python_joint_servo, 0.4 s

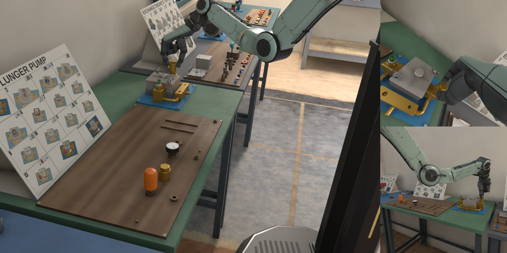R joints 51 28 78 21 -76 -35, 556 -447 907, 0 1 -100, 96 -27 0, 13, tips 20 33 148, 21 77 150, 8 54 76, -13 51 67. Torso joints 710. Base. Camera 496 1088 1458, -2 -88 -48, -100 -1 6
arm.servo_j([0.890, 0.480, 1.363, 0.375, -1.319, -0.610])
arm.gripper.move(0.013)
arm.move_thumb(0.020, 0.033, 0.148)
arm.move_index(0.021, 0.077, 0.150)
arm.move_middle(0.008, 0.054, 0.076)
arm.move_ring(-0.013, 0.051, 0.067)
torso.move(0.710)
base.move(0.000, 0.000, 0.000)

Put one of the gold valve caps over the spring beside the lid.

arm.servo_j([0.891, 0.478, 1.351, 0.377, -1.305, -0.616])
arm.gripper.move(0.000)
arm.move_thumb(0.021, 0.049, 0.144)
arm.move_index(0.022, 0.063, 0.145)
